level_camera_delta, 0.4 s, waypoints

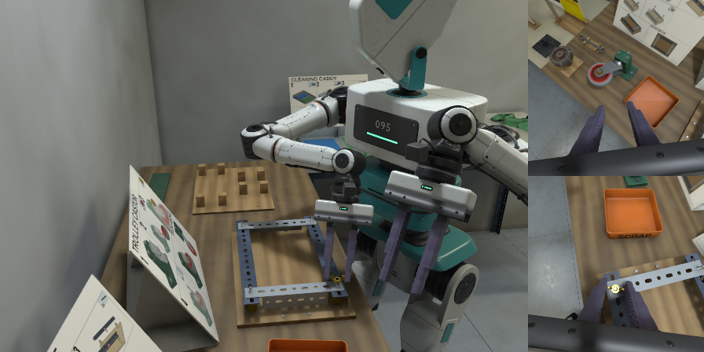R 157 639 874, -13 88 -45, -96 0 27, 34. L 213 458 611, -32 87 -39, -77 0 64, 43. Base. Camera 728, -1 41 91, 100 2 0

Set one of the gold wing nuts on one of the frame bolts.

R500504501500500500516 L500500500 B500500500
